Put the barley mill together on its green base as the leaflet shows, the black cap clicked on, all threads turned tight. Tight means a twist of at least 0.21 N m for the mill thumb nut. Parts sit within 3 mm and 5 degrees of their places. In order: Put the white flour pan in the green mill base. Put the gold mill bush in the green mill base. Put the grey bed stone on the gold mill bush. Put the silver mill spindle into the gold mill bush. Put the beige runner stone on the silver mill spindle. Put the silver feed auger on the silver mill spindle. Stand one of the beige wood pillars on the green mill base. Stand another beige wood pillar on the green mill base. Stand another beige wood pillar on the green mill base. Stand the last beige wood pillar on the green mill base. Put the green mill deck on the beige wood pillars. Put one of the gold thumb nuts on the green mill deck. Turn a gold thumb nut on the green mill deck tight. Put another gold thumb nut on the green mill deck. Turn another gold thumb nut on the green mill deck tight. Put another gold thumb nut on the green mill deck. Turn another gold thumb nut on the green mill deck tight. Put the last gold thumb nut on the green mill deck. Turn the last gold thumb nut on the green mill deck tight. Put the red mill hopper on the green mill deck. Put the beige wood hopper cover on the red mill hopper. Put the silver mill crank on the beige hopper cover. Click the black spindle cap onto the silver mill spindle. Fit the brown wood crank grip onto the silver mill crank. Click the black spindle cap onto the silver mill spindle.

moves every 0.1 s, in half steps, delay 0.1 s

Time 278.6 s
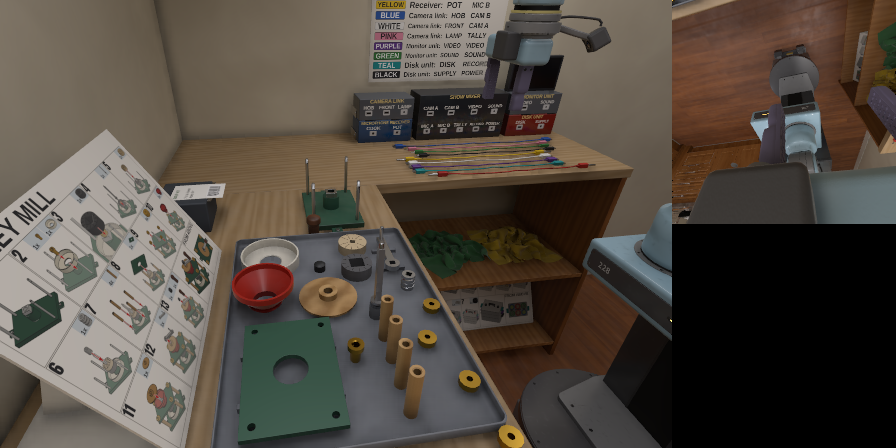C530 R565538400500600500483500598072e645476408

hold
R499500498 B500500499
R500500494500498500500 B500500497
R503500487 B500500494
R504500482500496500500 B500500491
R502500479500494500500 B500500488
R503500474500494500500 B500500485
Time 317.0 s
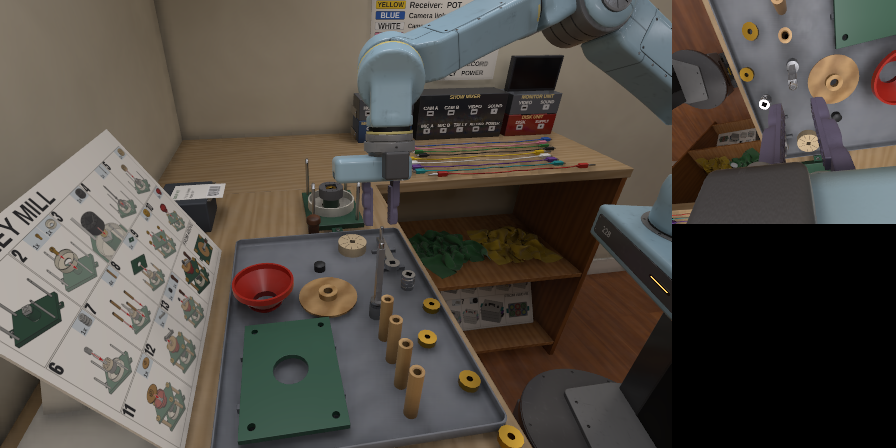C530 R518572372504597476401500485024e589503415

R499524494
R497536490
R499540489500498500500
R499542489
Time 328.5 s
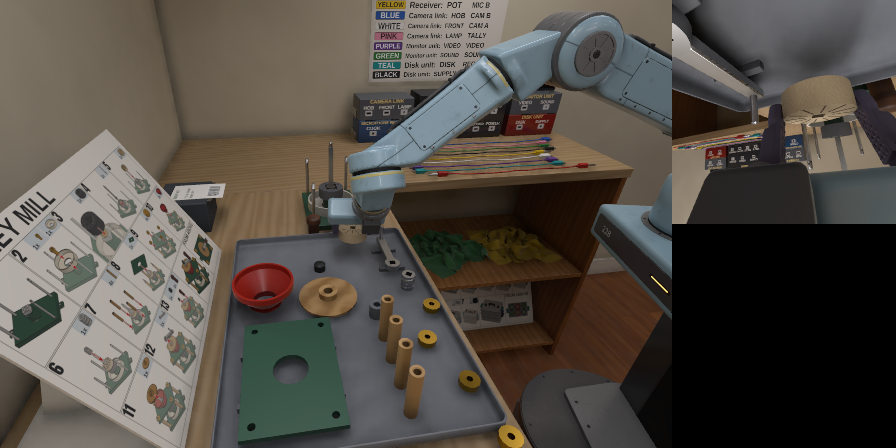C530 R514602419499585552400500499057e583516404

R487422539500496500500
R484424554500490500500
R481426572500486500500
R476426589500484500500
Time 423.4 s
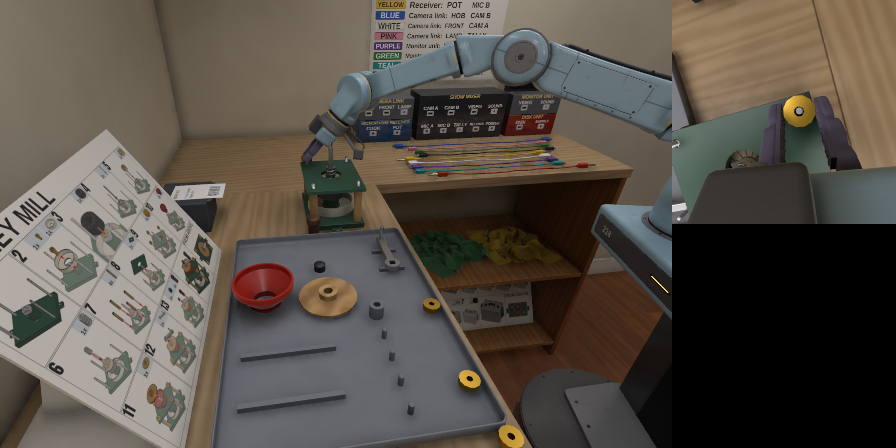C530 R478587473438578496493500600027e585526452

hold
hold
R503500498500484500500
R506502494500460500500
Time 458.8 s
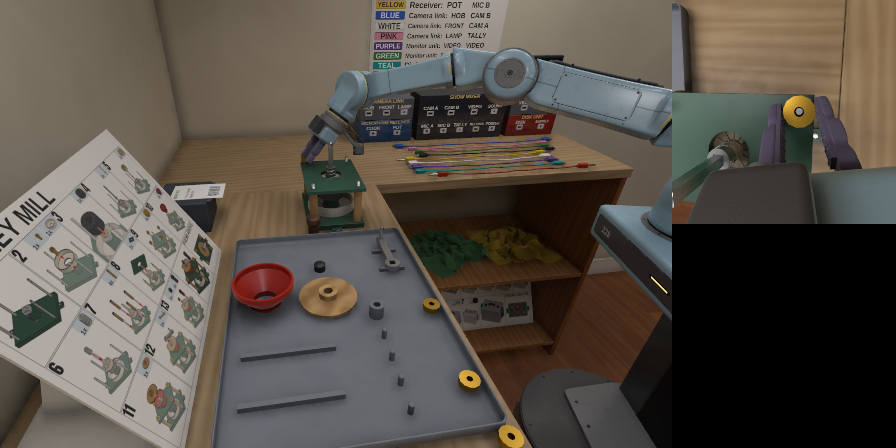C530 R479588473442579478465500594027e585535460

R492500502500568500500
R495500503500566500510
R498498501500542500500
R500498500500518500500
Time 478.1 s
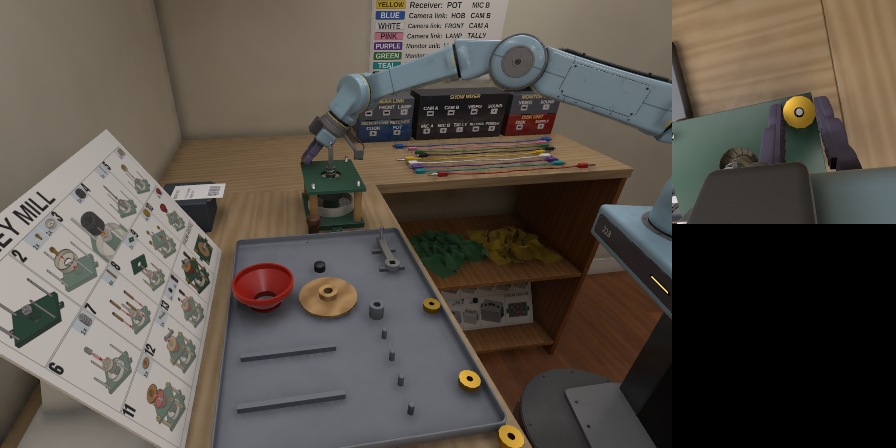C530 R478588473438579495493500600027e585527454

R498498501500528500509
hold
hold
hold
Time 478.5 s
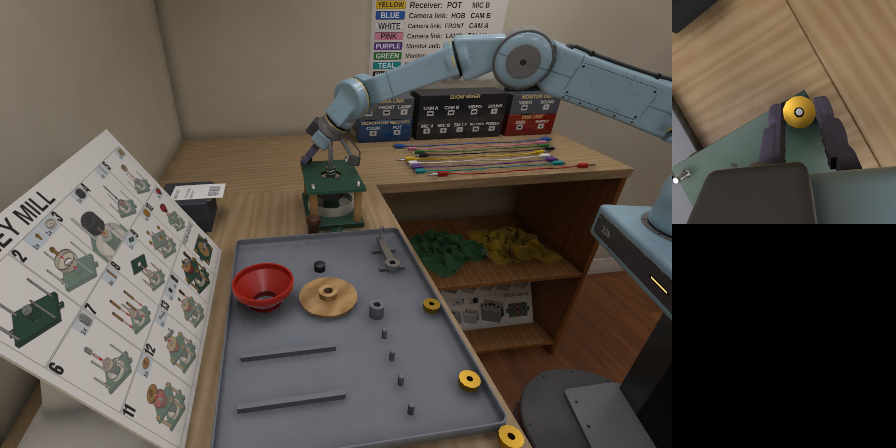C530 R477588474439579511518501598027e583525445

hold
R502502499500488500500
R504502495500460500500
R509502495500438500500
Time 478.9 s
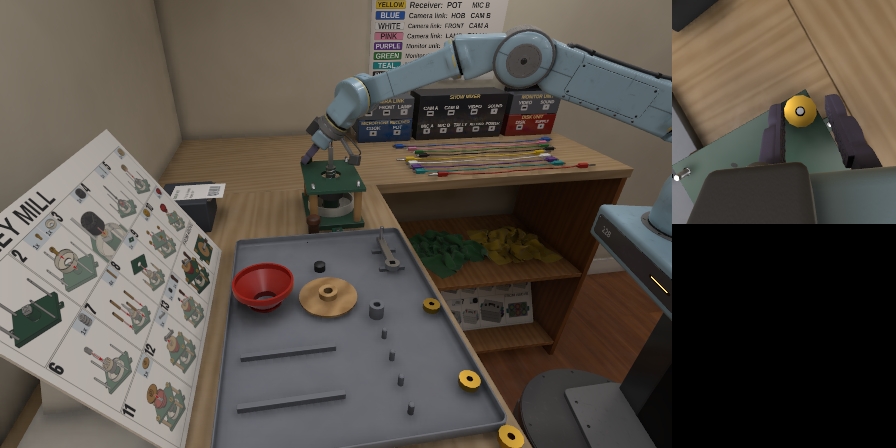C530 R477588473439579508514500599036e583524446

R508500498500430500500
R505498502500436500488
R505500504498464501500
R503500501498488501500
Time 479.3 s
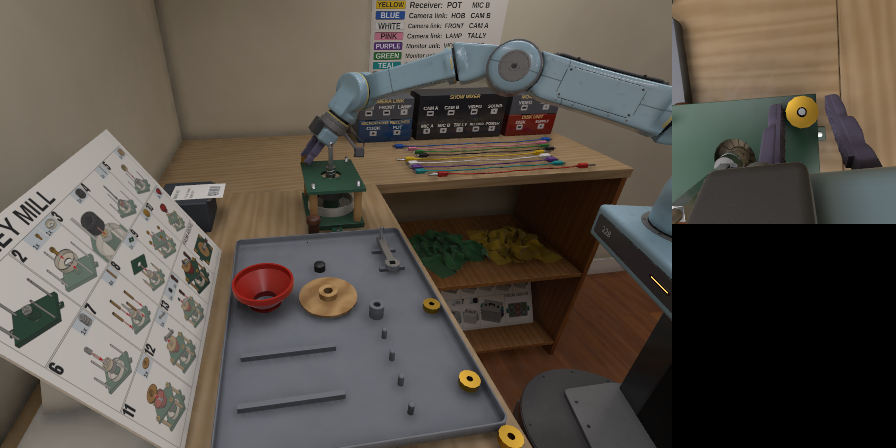C530 R479588473442579480468500595035e585534459

hold
R501498497500500500494
hold
R499498498500506500500
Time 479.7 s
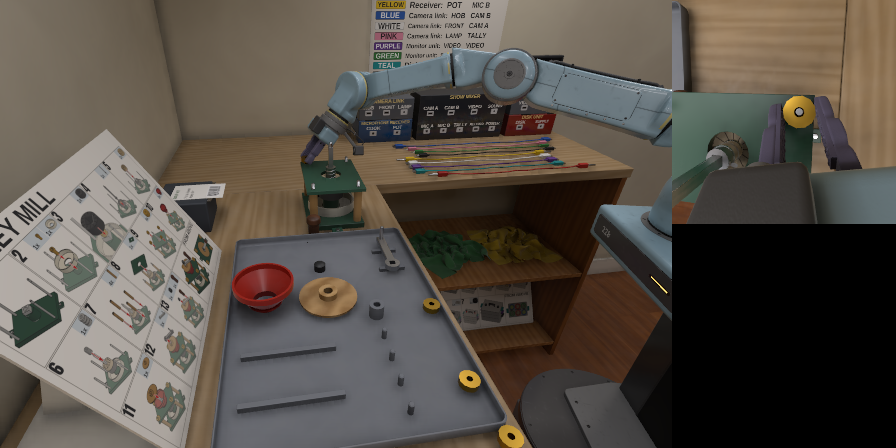C530 R479588473443579477463500593027e585536460

R497500499500532500500
R493500499500558500500
R494500501500568500500
R494500501500566500500
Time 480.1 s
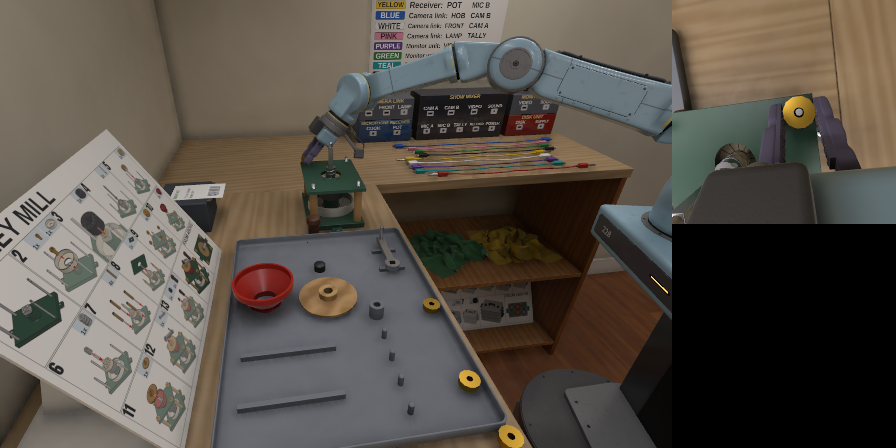C530 R478588473439579491485500599026e585529456

R496498500500546500506
hold
hold
hold
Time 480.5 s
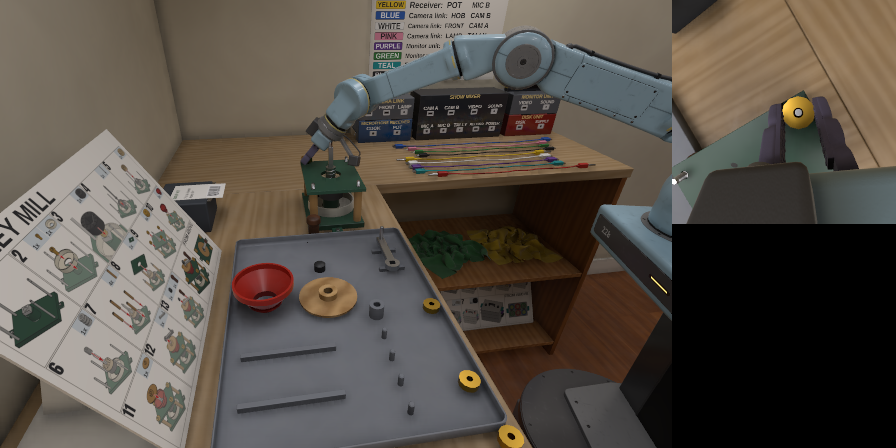C530 R477588474439579511518500598025e583525445

hold
hold
R502498499500500500511
hold
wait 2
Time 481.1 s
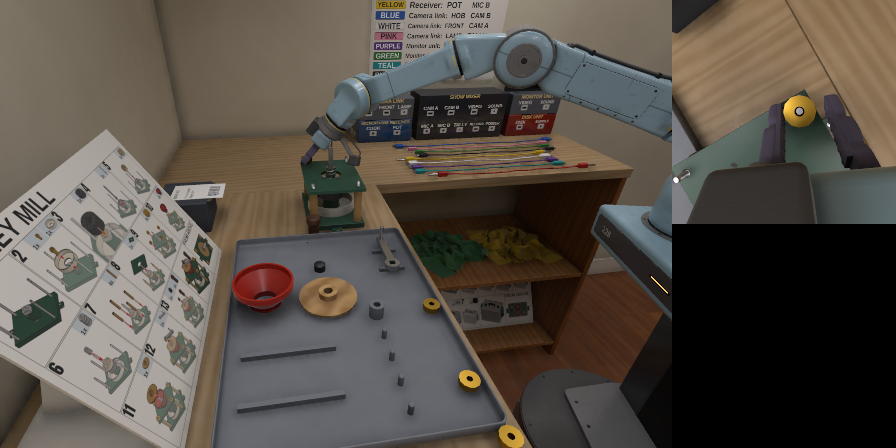C530 R477588474439578511518500598037e583524445

R502502499500490500500
R504502495499462498500
R506500494499440498500
R508500498500432500500
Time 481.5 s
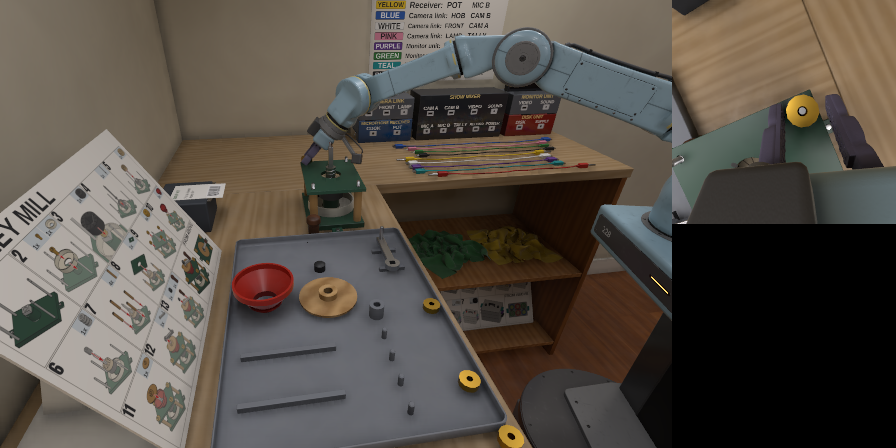C530 R478588473439579500499500600037e584525450

R507498501499436503487
R505500504498460501500
R504500503
R502500499500496500500
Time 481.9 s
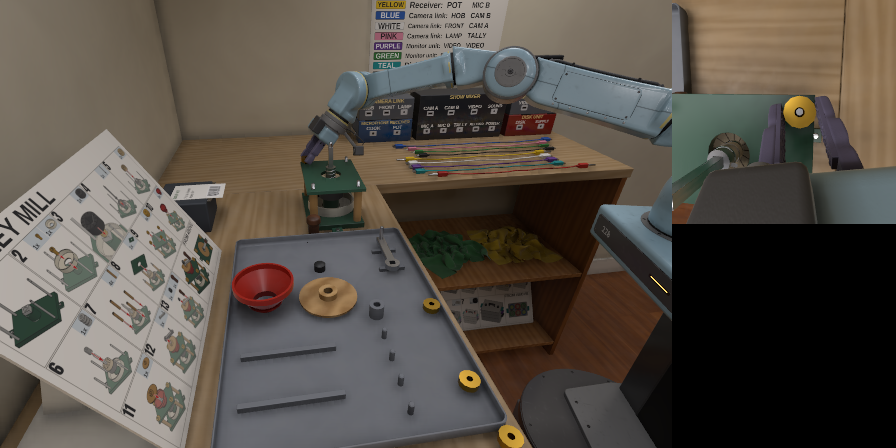C530 R479588473442579478464500593028e585535460

hold
R502500499500500500494
R499500498500506500500
R496500497500530500500
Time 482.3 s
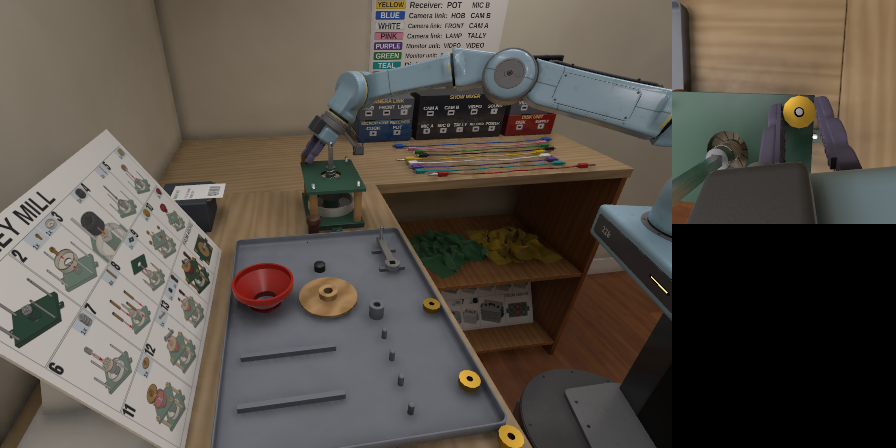C530 R479588473442578477463500593027e585536460

R493500499500556500500e499436457
R494500501500568500500
R494500501499568498510
R496500502500548500500
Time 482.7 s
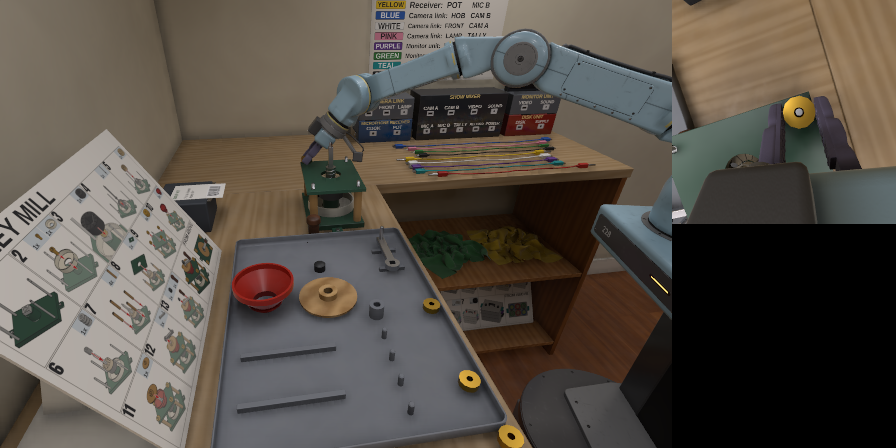C530 R477588474438579501502500600027e585526452

R498498501500522500500
hold
R498500501500500500500
R502500499500478500500
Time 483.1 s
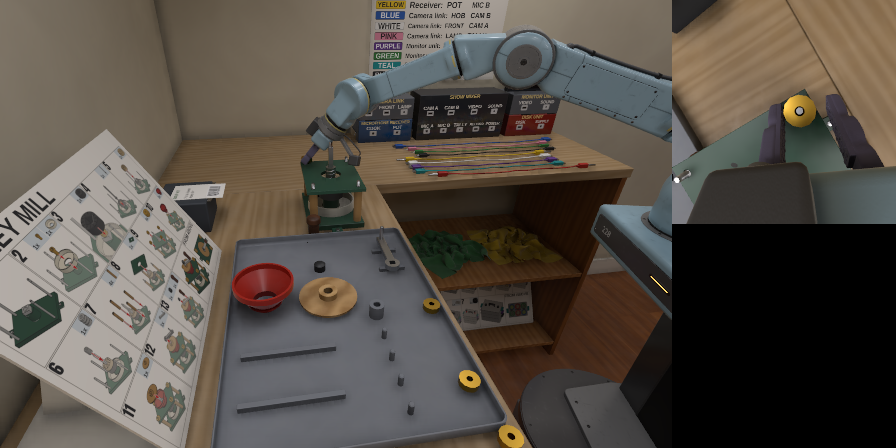C530 R477588474439579511518500598037e583524445

R506502494500450500500
R510500497500436500500
R508498498500430500500
R505498502500442500487
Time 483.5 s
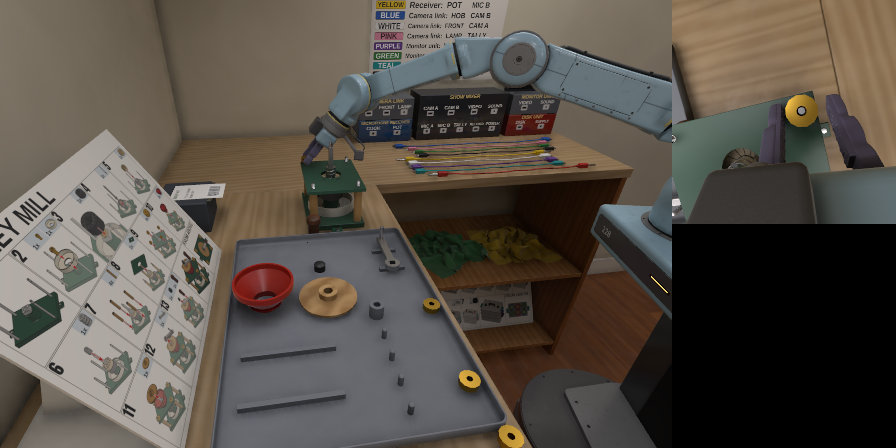C530 R478588473440579489482500598037e585527455

R505500504498470501500
R502500499
hold
R497500499500512500494
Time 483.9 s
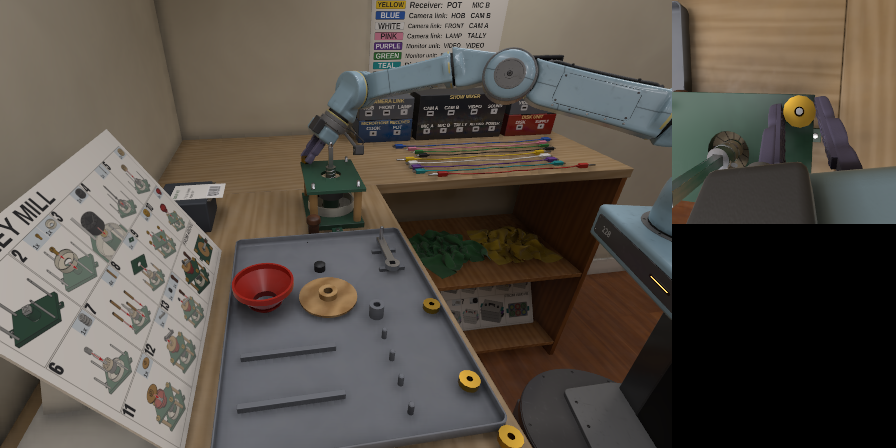C530 R479588473443579477463500593027e585536460

R495502498500540500500
R491502500500562500500
R492502502500568500500
R495502503500560500510
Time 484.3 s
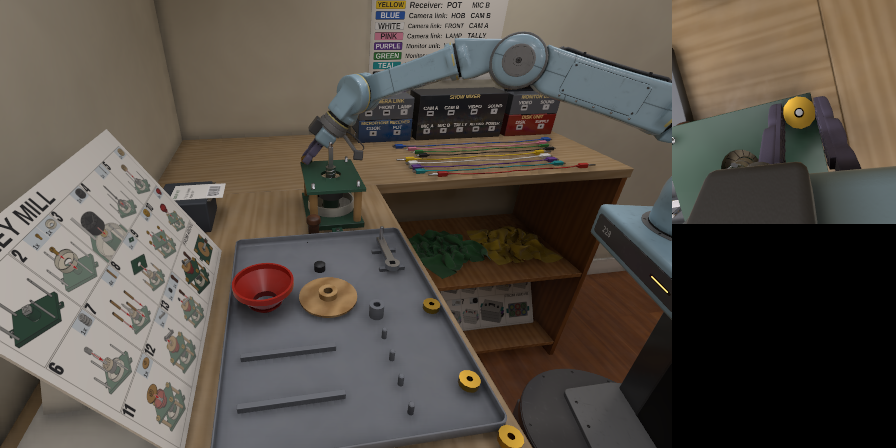C530 R478588473438579497495500600026e585528455

R498500501500538500500
R500498500
hold
R500500500500492500500
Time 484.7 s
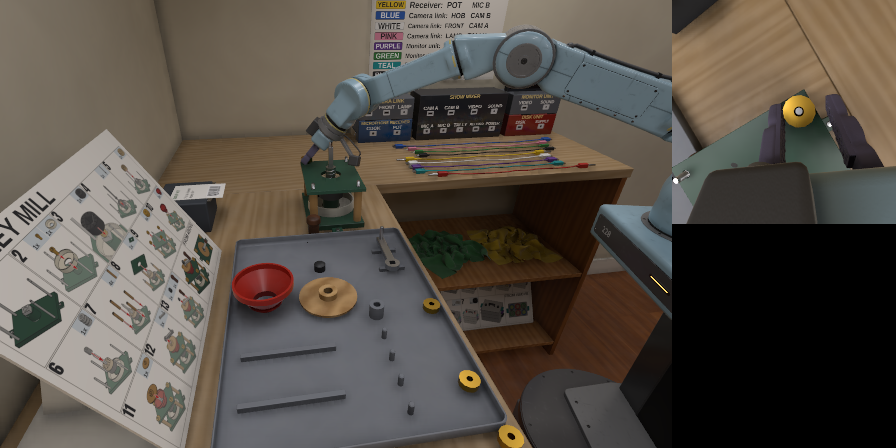C530 R477588474439579511518500598037e583524445

R504502495500468500500
R508502493500444500500
R508500498500432500500
R507498501500430500487
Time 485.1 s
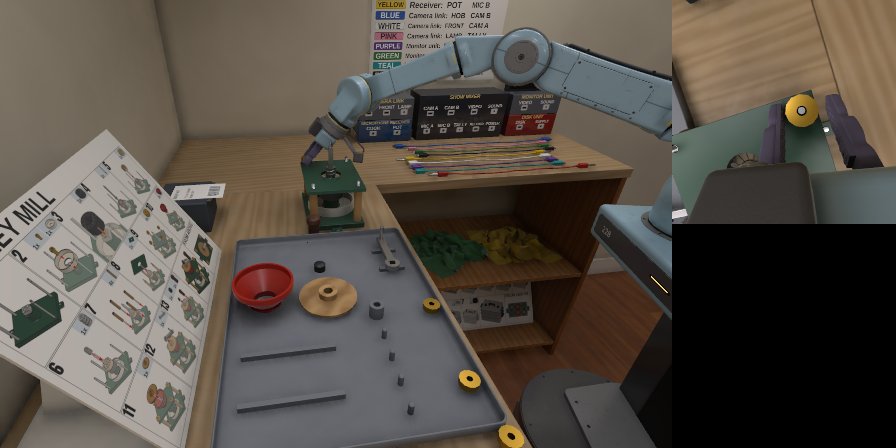C530 R478588473439579494490500600037e585526453

R506498503498452501500
hold
R500500500500496500500
R501500497500500500494
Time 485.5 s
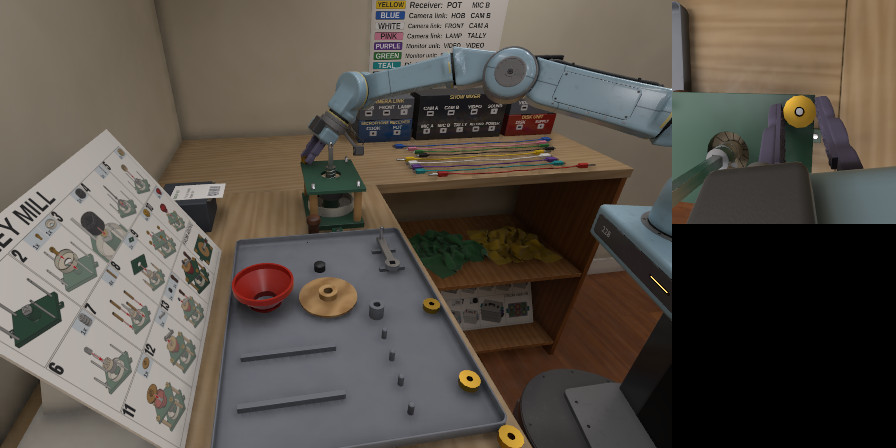C530 R479588473442578477463500593027e585536461

hold
R499500498500502500500
R497500499500524500500
R493500499499552498500
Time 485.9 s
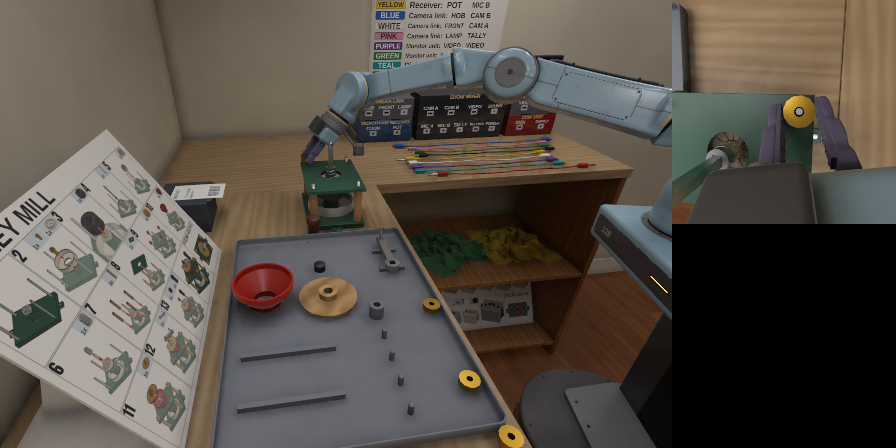C530 R479588473442578479466500594027e585536460

R492500502499566498500
R492500502500568500500
R494500501501552502510
R498500501500528500509
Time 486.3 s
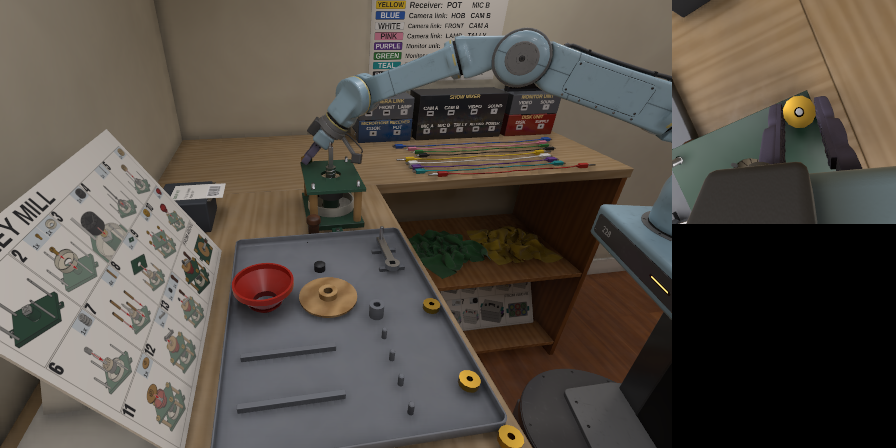C530 R477588474439579507511500599028e584526450

R501498502500508500500
hold
R502500499500484500500
R504502495500456500500
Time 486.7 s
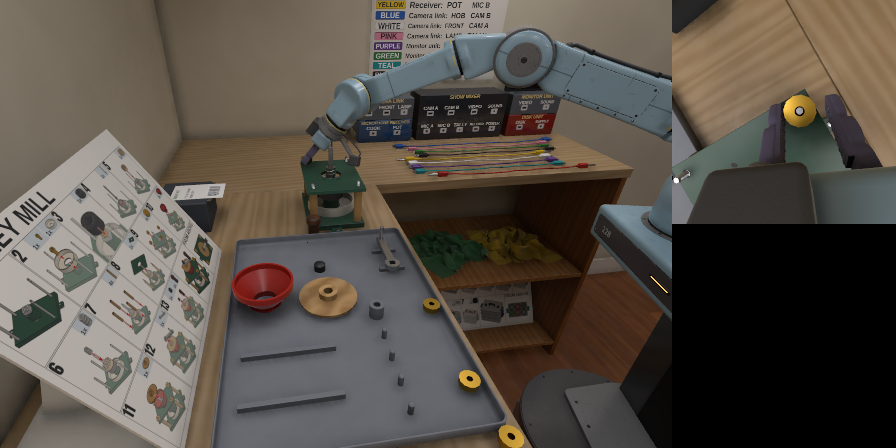C530 R477588473439579510517500599036e583524446

R507502496500436500500
R508498498500430500500
R507498501500440500488
R505500502498466501500
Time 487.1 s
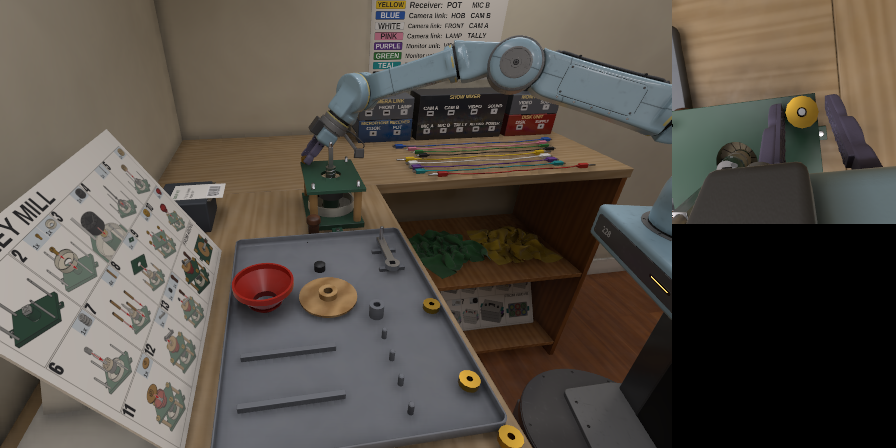C530 R479588473441579483472500596036e586530458

hold
R502500499500498500495
R502500499500500500500
hold
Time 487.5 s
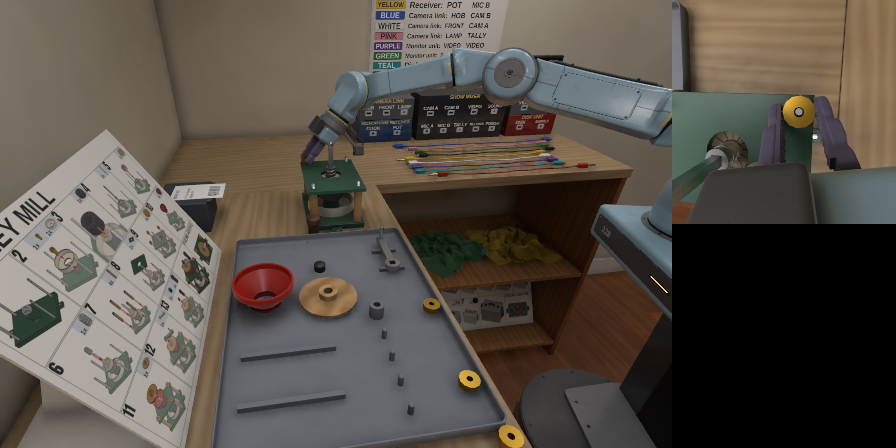C530 R479588473443579477463500593026e585536461

R499500498500508500500
R496500497499536498500e499454473
R493500499499560498500
R493500499500568500500
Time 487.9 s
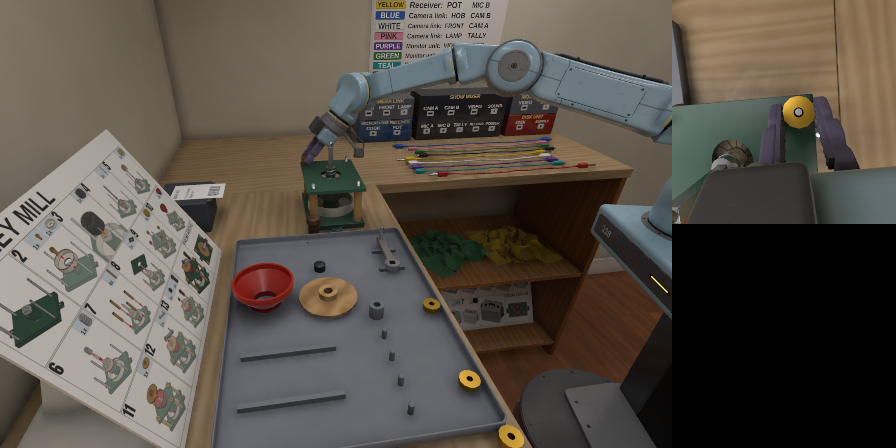C530 R478588473440579487480500598026e585532459

R494500501500564500500
R496498500500542500500
hold
R500498500500504500500
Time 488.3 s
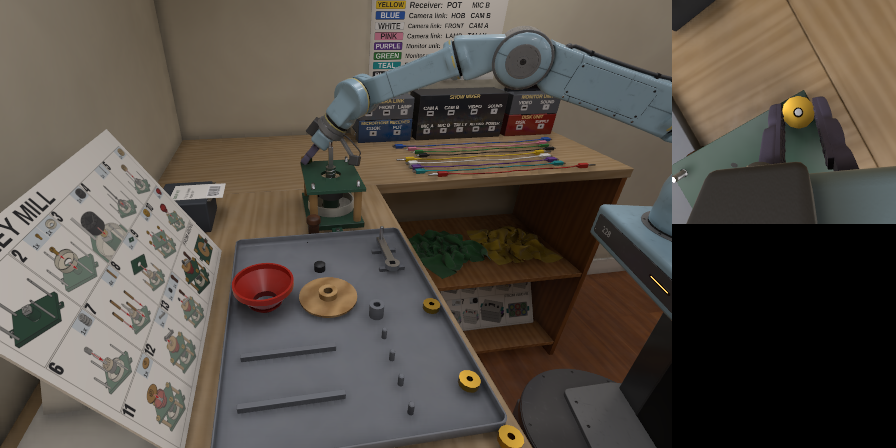C530 R477588474439579511517500599025e583525446

hold
hold
R502498499500500500511
hold
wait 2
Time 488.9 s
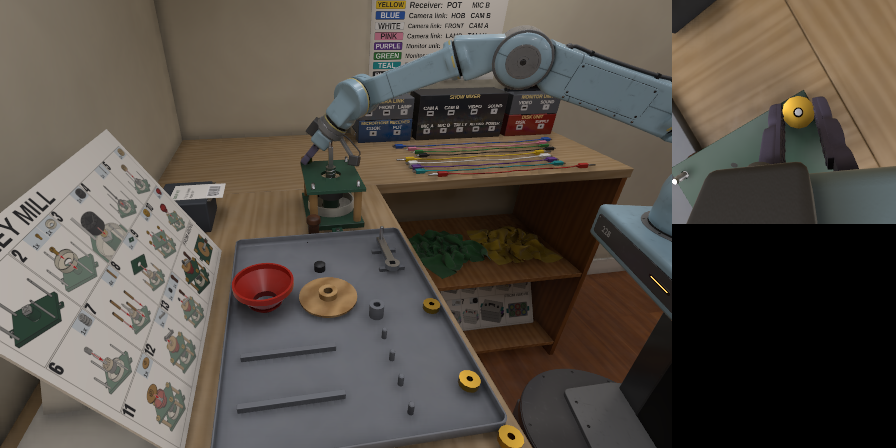C530 R477588474439579511518500598025e583525445

hold
hold
R500500500
hold
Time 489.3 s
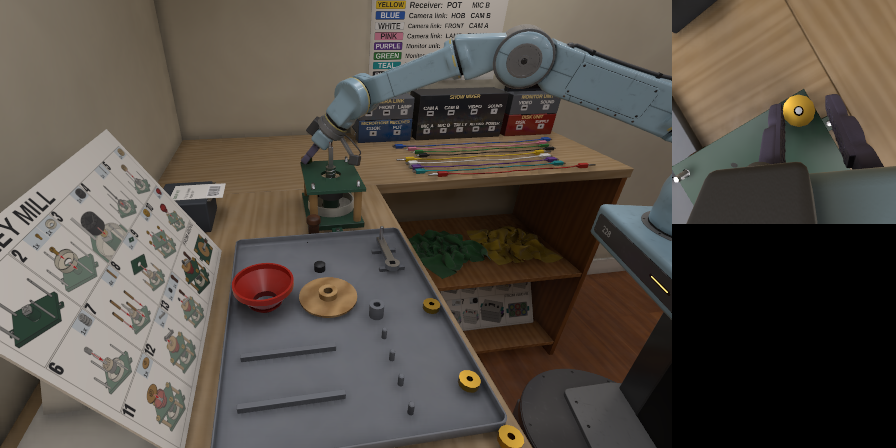C530 R477588474439579511518500598037e583524445

R500502500500496500500
R503502496500474500500
R507502492500446500500
R510500497500434500500
R508498502498432501484
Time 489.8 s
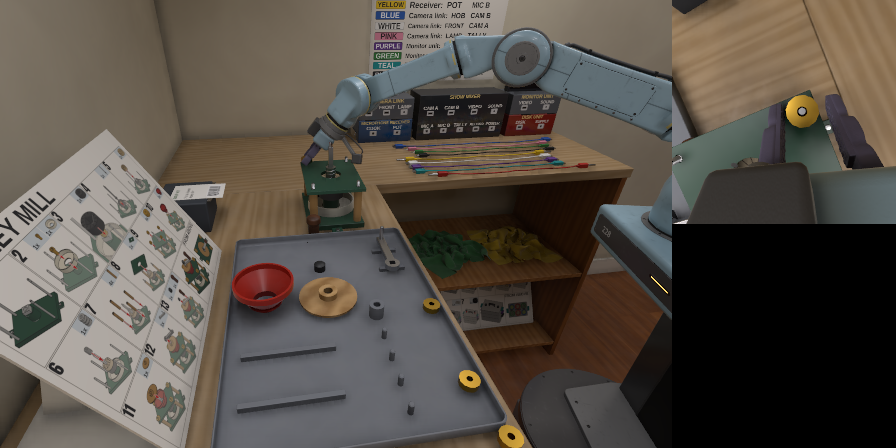C530 R478588473439579499498500600037e584526452

R506498503498448501500
R503500505498476501500
hold
hold
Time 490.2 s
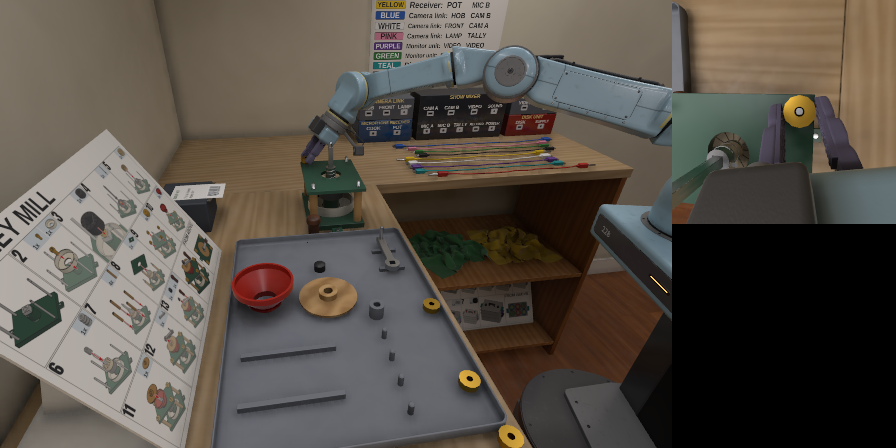C530 R479588473442579477463500593027e585536460

hold
R501500497500500500490
R497500499500518500500
R493500499500546500500
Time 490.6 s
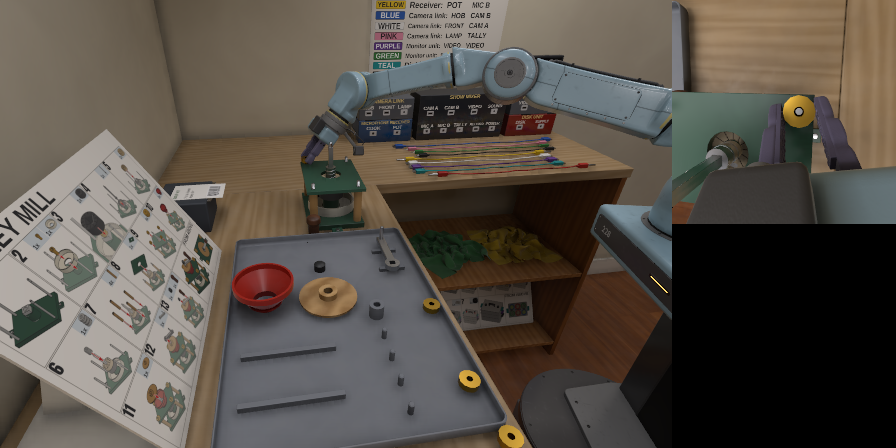C530 R479588473442578477463500593027e585536460

R491500500500564500500
R492502502500568500500
R494500501500556500500
R496500502500532500500
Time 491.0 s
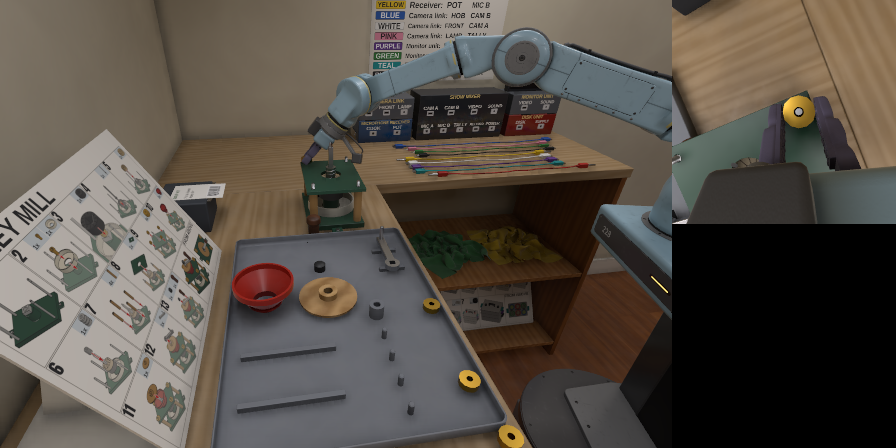C530 R477588474438578505509500600026e584525451

hold
R500500500
hold
R500500500500500500510
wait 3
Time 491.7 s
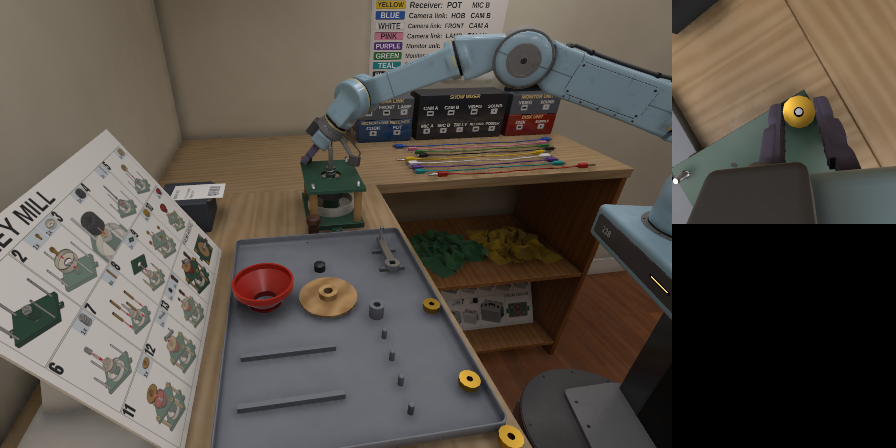C530 R477588474439578511518500598026e583525446

hold
hold
hold
hold
R502500499502488499500
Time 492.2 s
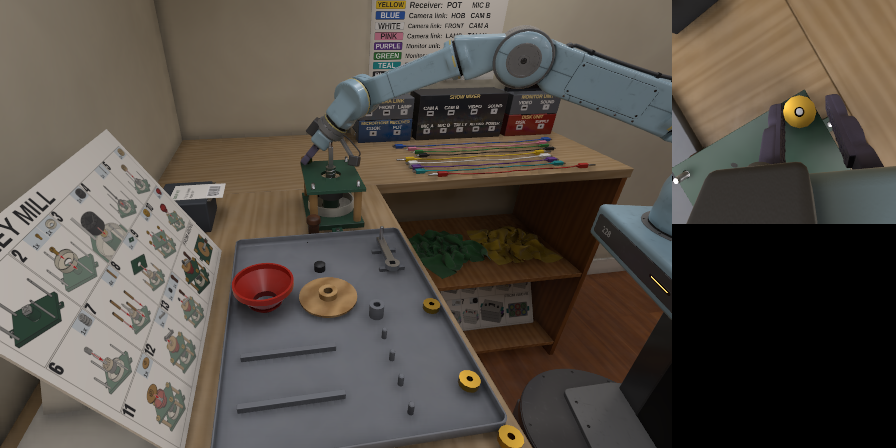C530 R477588474439578511518500598037e583524445

R504500495502462499500
R508500493499440498500
R508500498497432499500
R508498502498436501484
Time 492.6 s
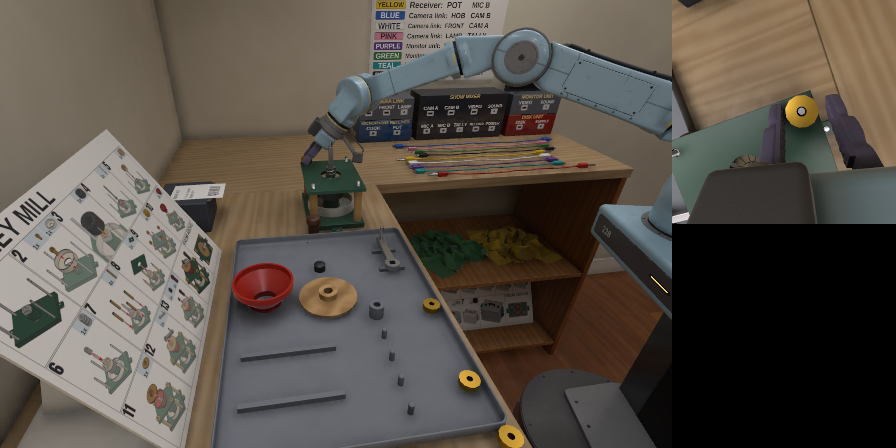C530 R478588473439579496493500600037e585527454

R506500503499460503500
R503500501
hold
hold
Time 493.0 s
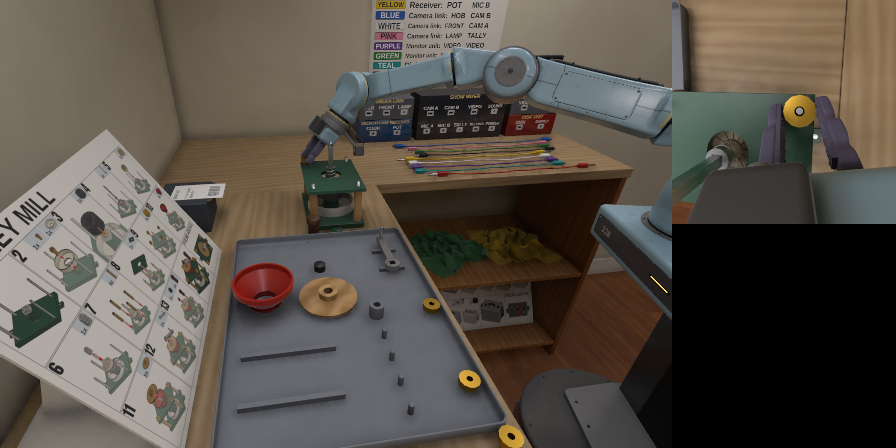C530 R479588473442578477463500593027e585536461

hold
R499500498500506500490
R495500498500532500500e499458473
R493500499499558498500
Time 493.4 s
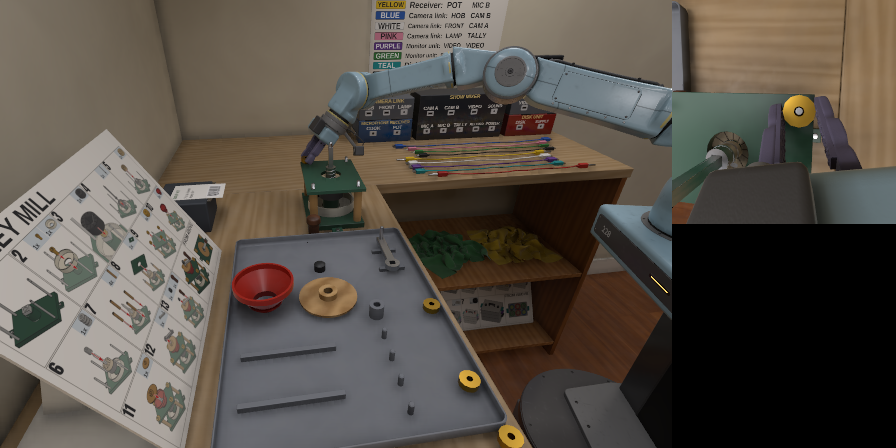C530 R479588473442578478465500593027e586535461

R491500500500562500500
R496500500500538500500
hold
hold
